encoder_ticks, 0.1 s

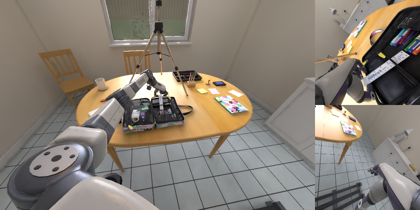R joints 25 89 -13 120 76 -69 32, 477 -408 946, 0 0 -100, 100 0 0, 96, tips 15 -12 123, 21 106 124, 4 106 125, -13 107 122, -28 104 102. L joints 71 38 -49 30 90 -69 -77, 722 448 799, 14 12 -98, -60 80 1, 21, tips 17 -22 107, 17 -73 107, 6 -43 74, -10 -41 65, -22 -39 59. Torso joints 579. Base. Head 36 39. Camera 120 49 1301, 63 45 -63, 58 -81 0
2333,3061,1902,3409,2916,1262,2414,96,15,-12,123,21,106,124,4,106,125,-13,107,122,-28,104,102,2856,2483,1491,2385,3068,1265,1176,21,17,-22,107,17,-73,107,6,-43,74,-10,-41,65,-22,-39,59,579,0,0,2048,2453,2496

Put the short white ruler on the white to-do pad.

2332,3062,1902,3410,2916,1263,2414,96,15,-12,123,21,106,124,4,106,125,-13,107,122,-28,104,102,2796,2541,1495,2536,3068,1282,1260,21,16,-22,107,16,-73,107,6,-44,73,-10,-41,65,-21,-39,59,579,0,0,2048,2452,2496
